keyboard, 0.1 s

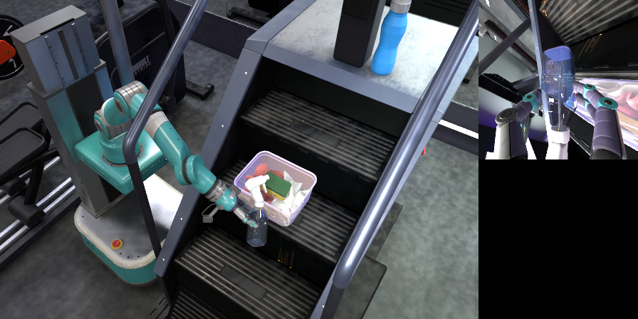R 35 988 658, 74 61 -29, -13 54 83, 43, tips 0 -29 122, 10 26 123, -10 30 123. Camera 1252, 0 74 67, 100 0 0

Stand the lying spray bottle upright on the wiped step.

> a2 f22 s4 i5 e3 l1 x15
